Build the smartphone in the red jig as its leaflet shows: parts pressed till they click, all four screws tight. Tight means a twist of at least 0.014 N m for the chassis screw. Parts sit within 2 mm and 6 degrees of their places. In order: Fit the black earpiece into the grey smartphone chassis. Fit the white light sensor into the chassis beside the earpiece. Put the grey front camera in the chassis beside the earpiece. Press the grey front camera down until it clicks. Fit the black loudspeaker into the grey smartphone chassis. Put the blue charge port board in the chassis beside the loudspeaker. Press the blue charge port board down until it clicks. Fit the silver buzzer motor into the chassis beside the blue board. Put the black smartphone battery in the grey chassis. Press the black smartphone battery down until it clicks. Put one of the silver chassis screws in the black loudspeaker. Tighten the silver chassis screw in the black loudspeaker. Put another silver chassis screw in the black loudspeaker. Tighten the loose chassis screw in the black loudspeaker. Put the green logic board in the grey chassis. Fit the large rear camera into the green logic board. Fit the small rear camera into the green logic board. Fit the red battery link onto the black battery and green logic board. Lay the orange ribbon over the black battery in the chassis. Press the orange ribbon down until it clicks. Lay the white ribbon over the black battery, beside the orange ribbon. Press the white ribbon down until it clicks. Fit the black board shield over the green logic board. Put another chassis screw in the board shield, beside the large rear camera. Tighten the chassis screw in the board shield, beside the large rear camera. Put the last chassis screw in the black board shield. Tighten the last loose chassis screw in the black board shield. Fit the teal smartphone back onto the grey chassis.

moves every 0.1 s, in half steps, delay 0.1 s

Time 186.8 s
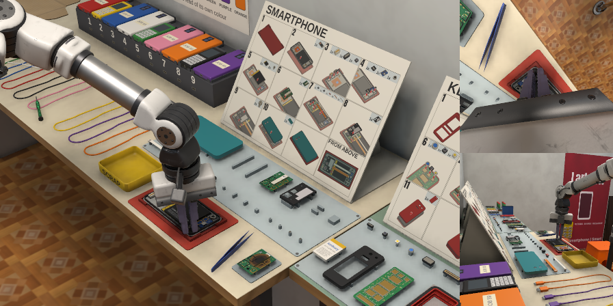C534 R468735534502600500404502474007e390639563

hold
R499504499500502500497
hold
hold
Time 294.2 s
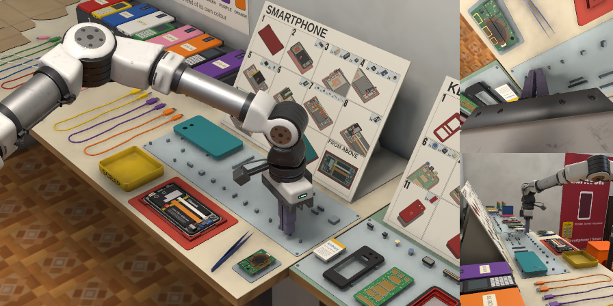C534 R514734530500600500456500590004e431649551

R489476503500492500500
R461476516500470500500
R431486529500446500500
R407496540500430500500
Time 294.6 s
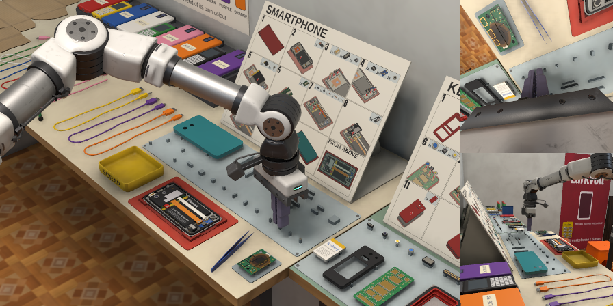C534 R509731532500600500444500583004e428645552

R397500542499422501500
R394502542497420500500
R394502542499418499500e399484527
R394502542500418500500e394492525
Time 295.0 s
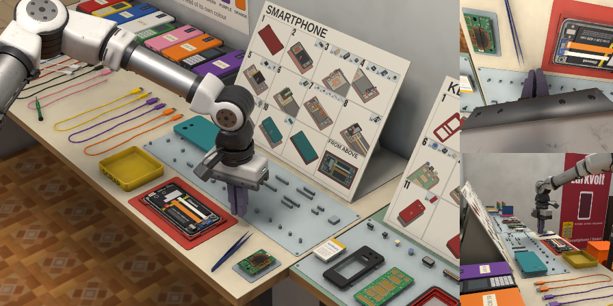C534 R489730541501600500410501543004e410638558

R394502542499418501500e389510524
R396500543499420501500e392502515
R396502543497420500500e393496505
R401502540497424500500e397504501
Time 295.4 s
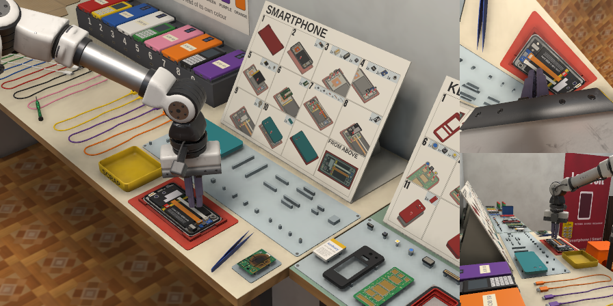C534 R468731549501600500401501488004e388638562

R411506535499430501500e405510497
R439514526499452501500
R467520513500476500500
R490516505500492500500
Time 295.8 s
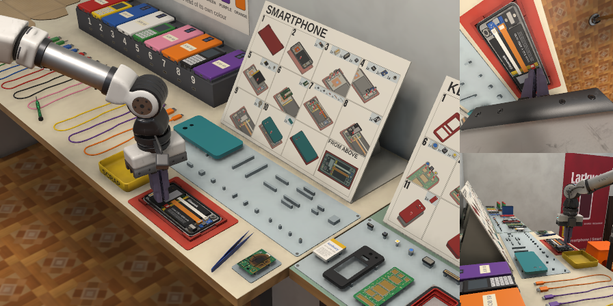C534 R453732555501600499414501449004e370638562

hold
hold
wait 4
R499500501501500501500
R499498504502502504500
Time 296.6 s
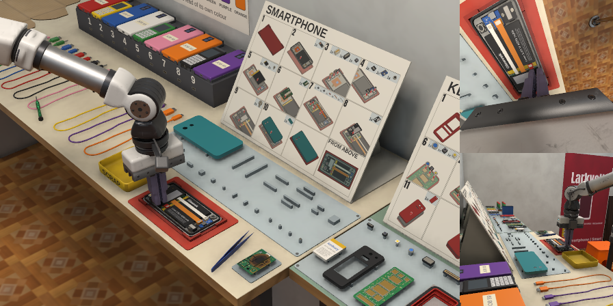C534 R452734556501600499415501447004e369639562

hold
hold
hold
R501500501500496500500
R501500501500492500500
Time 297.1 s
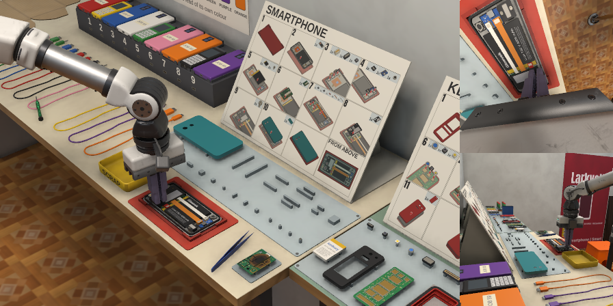C534 R452734556499600500415500448004e370639562

hold
hold
hold
R500500500500492500500
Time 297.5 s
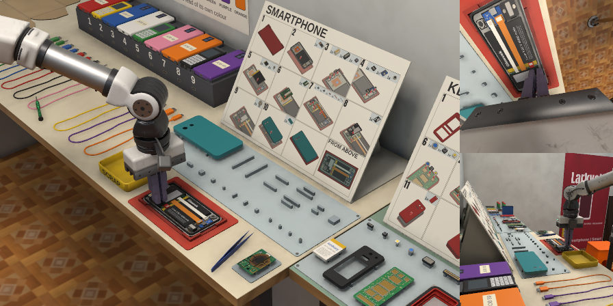C534 R452734556499600500417500445004e370638562

R500500500500488500500
R500502500500490500500
hold
R501504501
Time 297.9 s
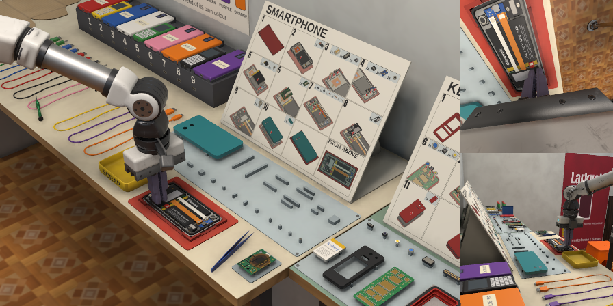C534 R452734556499600500420500440004e370638562

R501504501
hold
hold
hold
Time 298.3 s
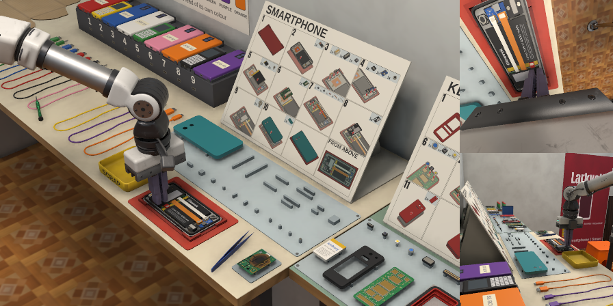C534 R452734556499600500420500440004e371639562

hold
hold
hold
R500498500
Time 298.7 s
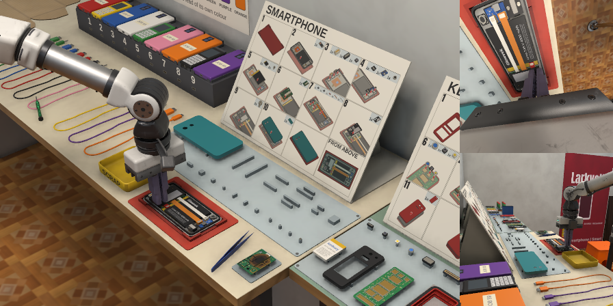C534 R452734556499600500420500440004e370639562

R500496500
hold
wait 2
R499500499
R500502497
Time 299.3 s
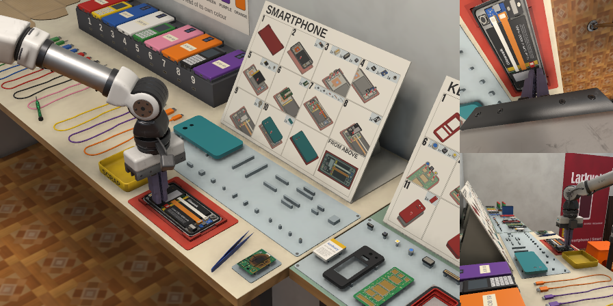C534 R452734556499600500420500440004e370638562

hold
hold
hold
R500500500500506500500
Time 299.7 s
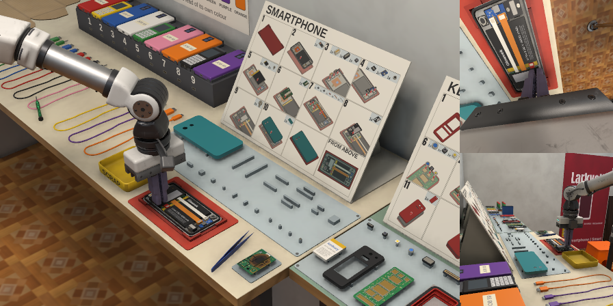C534 R452734556499600500420500440004e370638562

R500500500500510500500
hold
R500502500500504500500
R500504500
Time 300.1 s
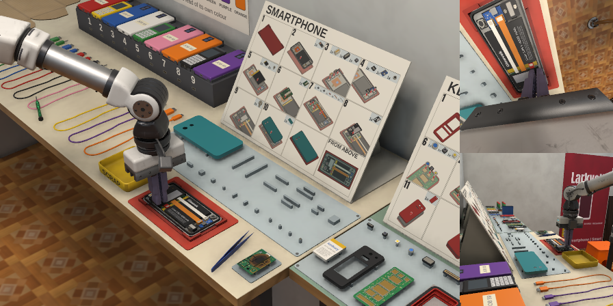C534 R452734556499600500417500444004e370638562

R500504500
hold
hold
hold
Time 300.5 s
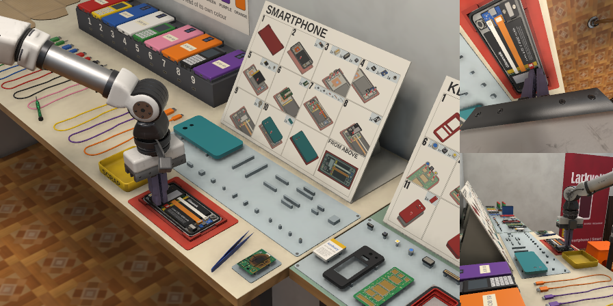C534 R452734556499600500417500444004e370639562

hold
hold
hold
R500500500
R500496500
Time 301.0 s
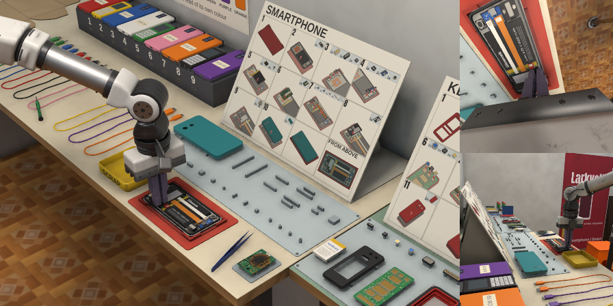C534 R452734556499600500417499444004e370639562

hold
hold
hold
R501502501500498500500
R503502500
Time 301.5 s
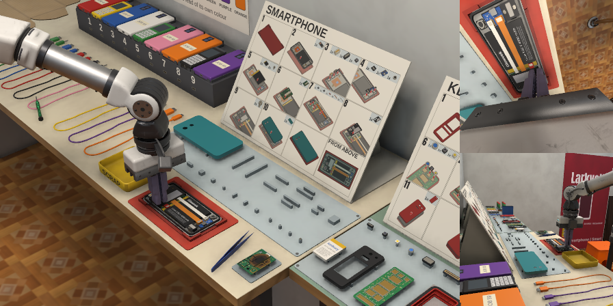C534 R452734556499600500417500444004e370638562

hold
hold
hold
R500500500500486500500
R500500500500474500500
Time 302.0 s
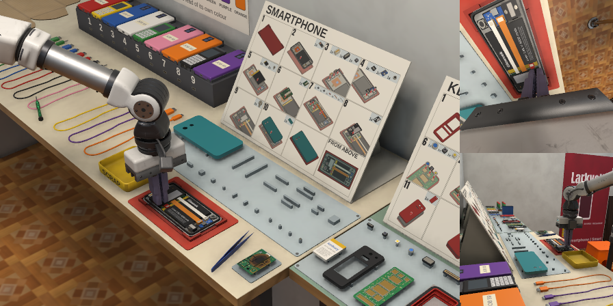C534 R453734556499600500417500444004e371639562

R500502500500478500500
hold
R500504500
R500504500
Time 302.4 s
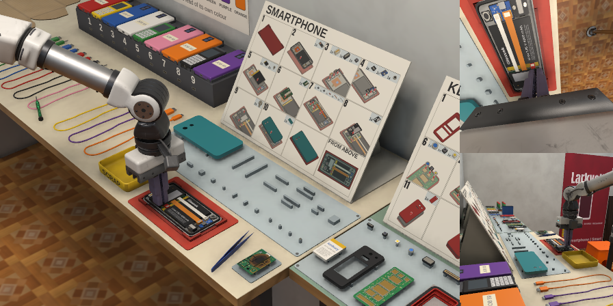C534 R453734556499600500425500434004e371638562

hold
hold
hold
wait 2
R497500500
